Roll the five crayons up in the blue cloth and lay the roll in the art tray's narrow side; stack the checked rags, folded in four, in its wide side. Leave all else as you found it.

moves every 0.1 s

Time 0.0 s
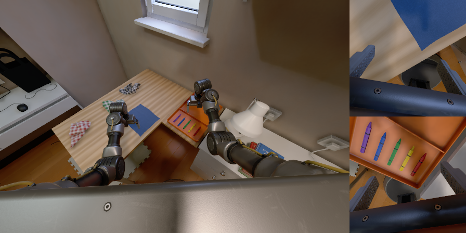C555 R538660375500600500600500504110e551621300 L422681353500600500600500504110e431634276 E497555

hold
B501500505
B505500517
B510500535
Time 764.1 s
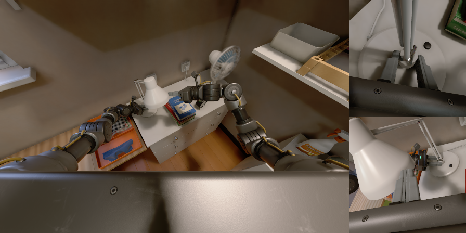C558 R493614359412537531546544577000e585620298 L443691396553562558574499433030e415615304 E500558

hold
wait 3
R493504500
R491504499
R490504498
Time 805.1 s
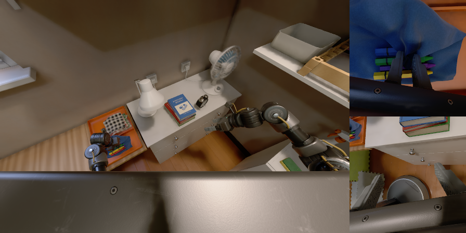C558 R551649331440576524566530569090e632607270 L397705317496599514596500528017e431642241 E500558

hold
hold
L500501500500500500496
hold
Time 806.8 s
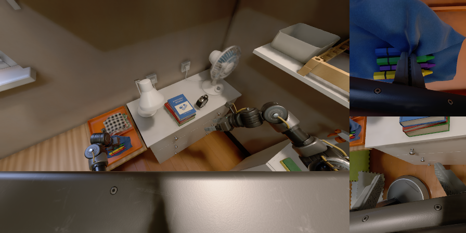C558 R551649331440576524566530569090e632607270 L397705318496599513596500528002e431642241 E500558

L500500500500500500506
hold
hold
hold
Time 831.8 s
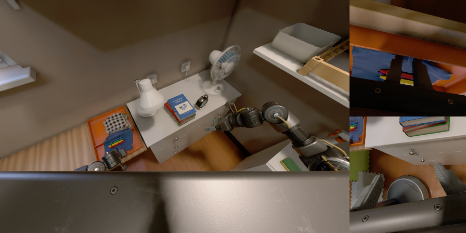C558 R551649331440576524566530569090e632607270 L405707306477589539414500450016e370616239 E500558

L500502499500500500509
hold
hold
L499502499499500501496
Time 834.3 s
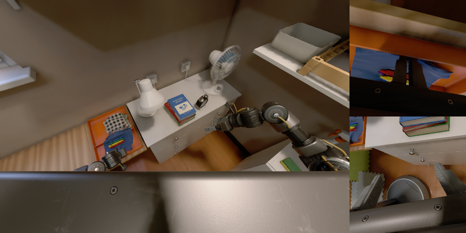C558 R551649331440576524566530569090e632607270 L405707306477589539413500450006e370616239 E500558

hold
hold
hold
L499502499500500500506
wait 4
L501500498
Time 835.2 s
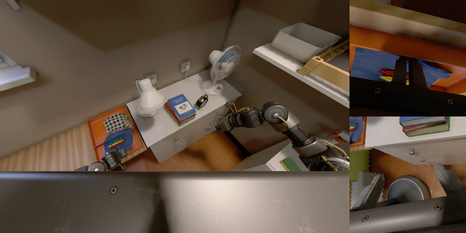C558 R551649331440576524566530569090e632607270 L405707306477589540414501450006e370616239 E500558

L502498496
L503495494
L503492493
L503491492499500500500
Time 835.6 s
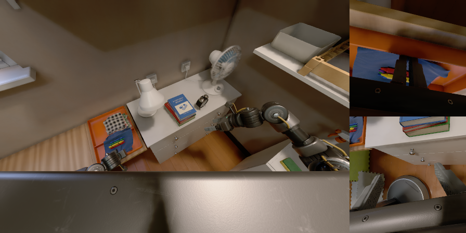C558 R551649331440576523566530569090e633607270 L407704304477589539413500450006e369616239 E500558

L504490492498500499500e498497493
L504490494498500499500
L503490495498500499500
L502491496497500499500
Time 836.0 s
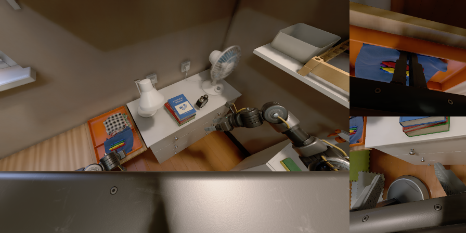C558 R551649331440576524566530569090e632607270 L408701301479590537413500450006e368614237 E500558

L502492496497500498500
L502493497497500498500
L502493498496500497500
L502494501494500496500e514513485
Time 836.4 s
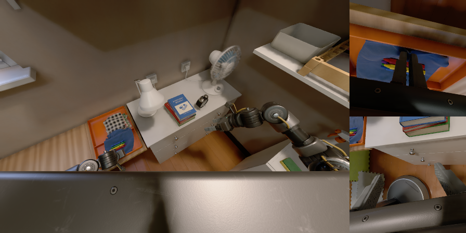C558 R551649331440576524566530569090e632607270 L409698300482593532413500450006e368614234 E500558

L500494502493500496500e524521485
L497494503491500496500e528524497
L496494505490500495500e524521515
L495494507490500495500e516515531
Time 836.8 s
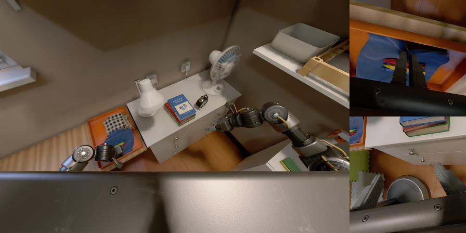C558 R551649331440576524566530569090e632607270 L408695302488597522414501450006e377622232 E500558

L495496509489500494500e503504543
L494497510487500493500e488489553
L493498511487500493500e479478555
L492498510487501494500e479474550
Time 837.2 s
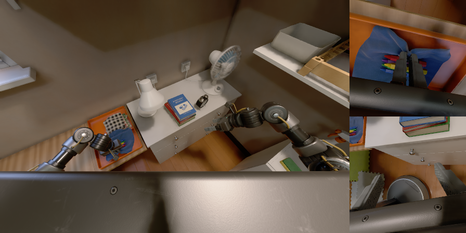C558 R551649331440576524566530569090e632607270 L406694305496600508414501449006e375619250 E500558

L492498511487501493500e484474546
L493498512487500493500e489476542
L493499511488500493500e494479538
L494499510489500494500e497482533
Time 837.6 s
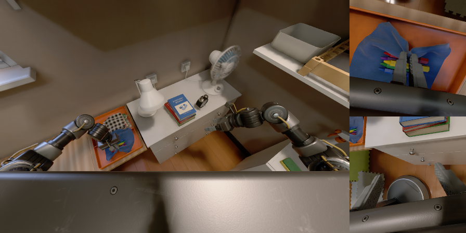C558 R551649331440576524566530569090e632607270 L403694310507599488413500450006e370610268 E500558

L496499508490500494500e499485528
L498499505492500495500e501489523
L498498502e500493512
hold
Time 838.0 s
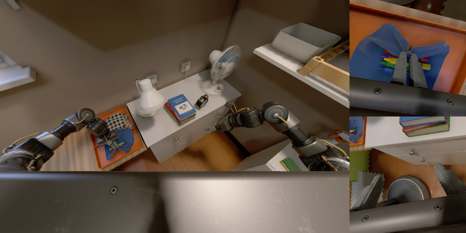C558 R551649331440576523566530569090e632607270 L402693312512597479413500450006e370605277 E500558

L500500499500500500500
hold
hold
hold
L500501502497500498500e503497509
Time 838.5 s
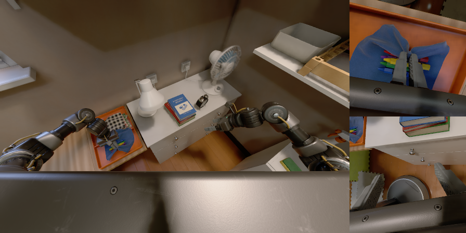C558 R551649331440576524566530569090e633607270 L402693312512597479413500450006e370605277 E500558

L498501504493500496500e506493519
L496502508491500495500e510490529
L495504510489500494500e516489535
L495505510489500494500e522489539
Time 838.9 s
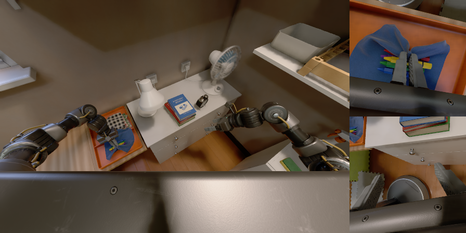C558 R551649331440576524566530569090e633607270 L401694315519593468413500450006e374602287 E500558

L495505510489500494500e530490542
L495504508491500495500e534493539
L496506505492500496500e544498539
L498506505494500497500e551501536
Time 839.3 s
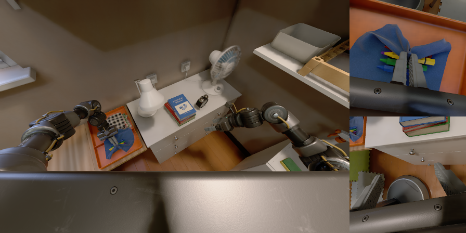C558 R551649331440576524566530569090e632607270 L399696318526586457414500450006e388599303 E500558

L499506506497499499500e544502526
L497503506498500499500e531501516
L495502504498500499500e519501509
L495503504497500499500e511501505
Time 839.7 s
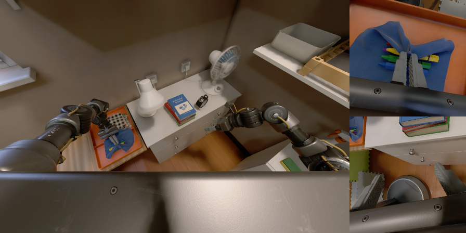C558 R551650331440576524566530569090e632607270 L398698320528583452414500450006e402600311 E500558

L496503502497500498500e507501503
L498504502496500497500e504501501
L499503502495500497500e502501500
L500501499495500498500
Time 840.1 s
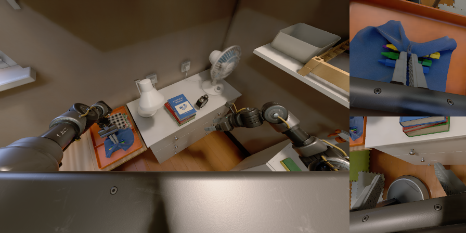C558 R551649331440576524566530569090e633607270 L398699322531579447414500450006e405600312 E500558

hold
hold
hold
hold
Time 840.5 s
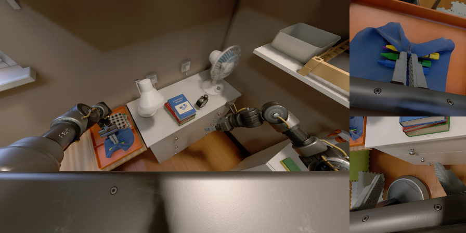C558 R551649331440576524566530569090e633607270 L398699322532578446414500450006e405600312 E500558

hold
L500500500500500500510
L500500500500500500507
hold
hold
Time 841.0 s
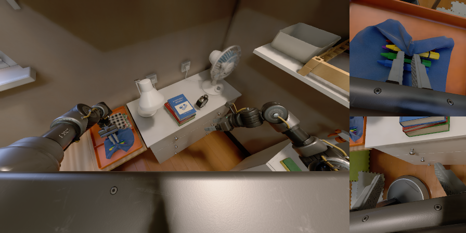C558 R551649331440576524566530569090e632607270 L397699322532578446414500450013e405600312 E500558

L500500500500500500513
hold
hold
hold
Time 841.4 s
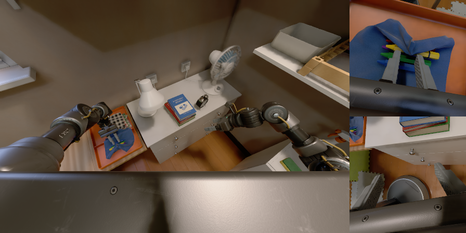C558 R551649331440576524566530569090e632607270 L397699322532578446414500450026e405600312 E500558

L499499500501500500500
L497496502504499502500
L496491503506500504504
L497486503507501505500
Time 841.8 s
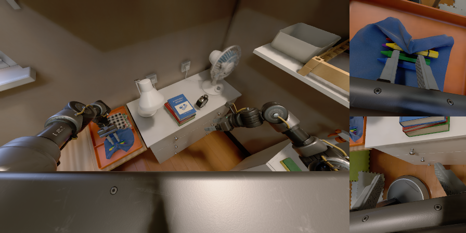C558 R551649331440576523566530569090e632607270 L397698322530581450414500449030e400596313 E500558

L498485503508501506500
L499486503509499507500
L501489500509497508500
L503490497509496508500
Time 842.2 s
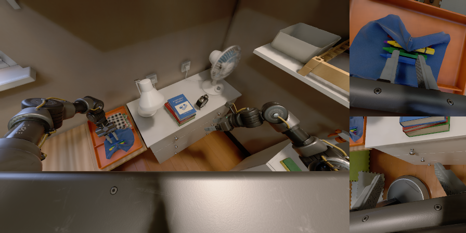C558 R551649331440576523566530569090e633607270 L396692323522589460415498448030e381585308 E500558

L506492494509496508503
L507493492509495509500
L508494491509495509504
L507496490508496509500
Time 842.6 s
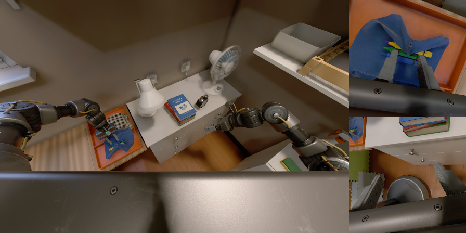C558 R551649331440576523566530569090e632607270 L399689320512595473419494442034e370580300 E500558

L507498490509495508500
L509500490510494504500
L509501490511492501500
L510503488511491499500
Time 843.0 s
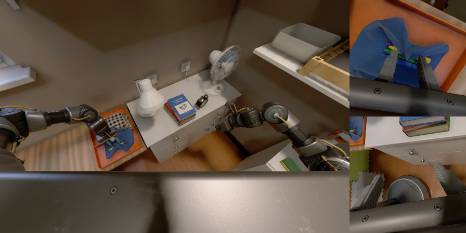C558 R551649331440576523566530569090e632607270 L402689316507599487424497435034e364580293 E500558

L510503488512491499500
L510504488512492499500
L510503488512492499500
L509503489511492500500
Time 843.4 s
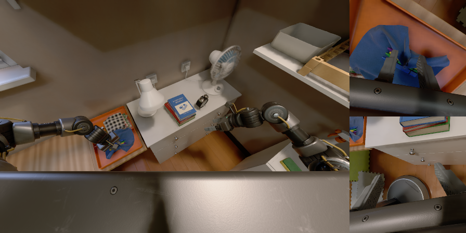C558 R551649331440576523566530569090e633607270 L406690311509600505433509427034e359581284 E500558

L507503491510492500500
L506502494509493499500
L503501496507495499500
hold
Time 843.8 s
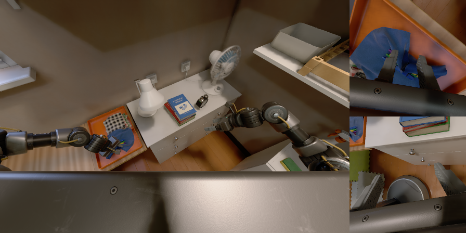C558 R551649331440576524566530569090e632607270 L408691309508598518440519422034e356583277 E500558

hold
hold
L501505501501499498500
L501511502503498496497
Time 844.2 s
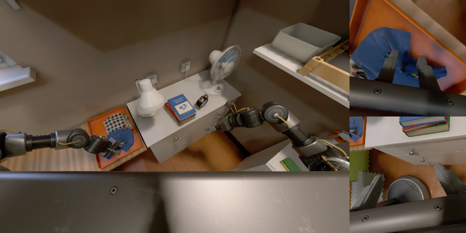C558 R551649331440576523566530569090e632607270 L409692309509598519441521422034e356583276 E500558

L501516502504498494500
L502518503505498494500
L502517504504499495500
L502516504503499496500
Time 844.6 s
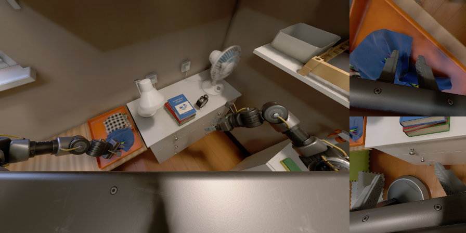C558 R551649331440576524566530569090e633607270 L409699310515596525445529422031e356587274 E500558

L503515505502499497500
L503514505502499498500e506508504
L502511504
L501507502501500499500
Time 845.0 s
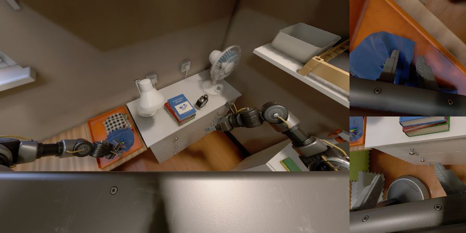C558 R551649331440576524566530569090e632607270 L410704312518594528447533422031e359591275 E500558

L500504501
hold
hold
L500499500500500499496
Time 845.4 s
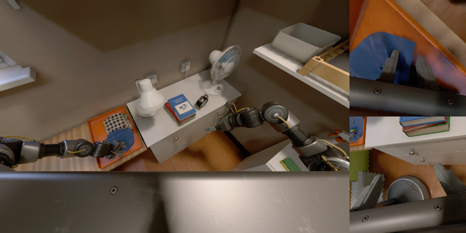C558 R551649331440576524566530569090e633607270 L410705312519594528447534422031e359592275 E500558

hold
hold
hold
L500500500500500501496
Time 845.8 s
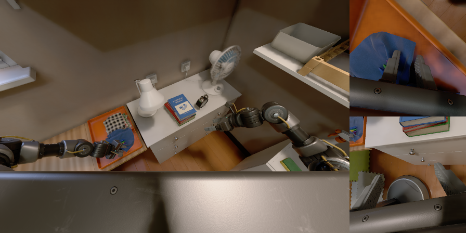C558 R551649331440576524566530569090e633607270 L410705312519594528447534422023e359591274 E500558

hold
L501500500500500500496
hold
L500500500500500500497
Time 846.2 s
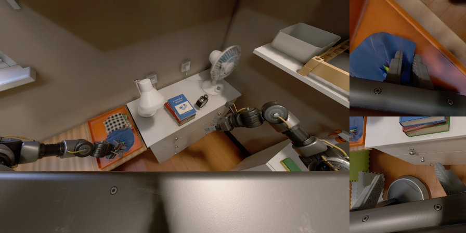C558 R551649331440576524566530569090e632607270 L410705312519594528447534422016e359592274 E500558

hold
L500500500500500500496
hold
L500500500500500500497
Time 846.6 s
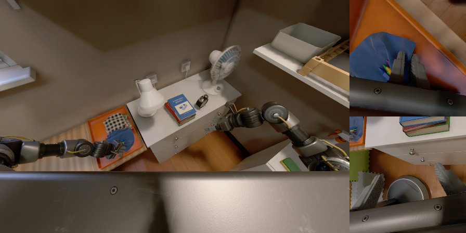C558 R551649331440576524566530569090e632607270 L410705312519594528447534422012e359592275 E500558

hold
hold
L500500499500500500497
hold
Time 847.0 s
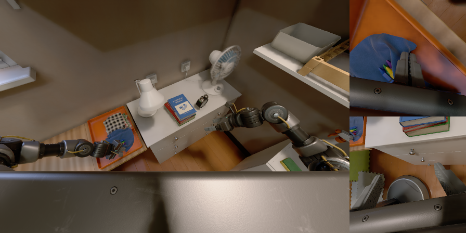C558 R551649331440576524566530569090e632607270 L410705312519594528447534422002e359592275 E500558

L500500500500500500497
hold
hold
L500500500500500500506
hold
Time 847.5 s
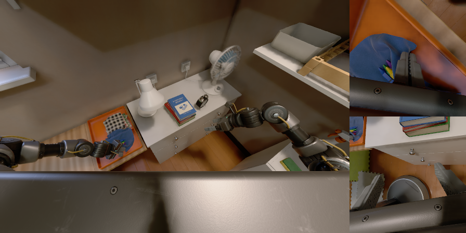C558 R551649331440576524566530569090e632607270 L410705312519594528447534422002e359592274 E500558

hold
hold
hold
L500496500498496499500
L500492501496493499500
